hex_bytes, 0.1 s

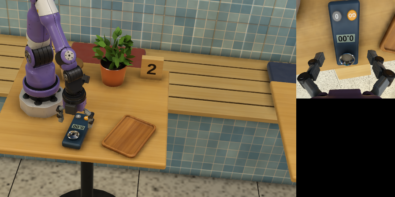R -140 1053 1143, 2 100 9, 98 0 -20, 82. Camera 1108, 5 63 77, 100 -8 0

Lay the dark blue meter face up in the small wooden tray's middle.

81780681B800800800008
